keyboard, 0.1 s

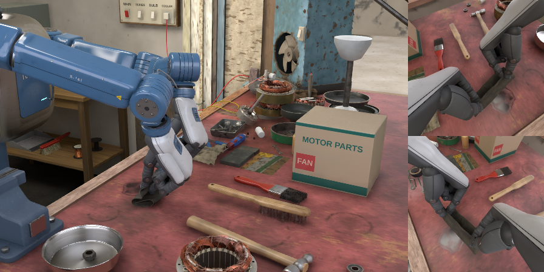R -132 530 1093, -53 81 27, 85 52 13, 0, tips 21 57 178, 23 76 179, 9 64 89, -14 61 79, -31 60 72. L -108 531 1222, -56 83 -3, -74 -48 47, 0, tips 21 -54 177, 24 -72 178, 9 -64 89, -14 -61 79, -31 -59 72. Camera 1452, 0 34 94, 100 0 0

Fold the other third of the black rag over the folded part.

R> s1 j1 L> d1 f1 j1
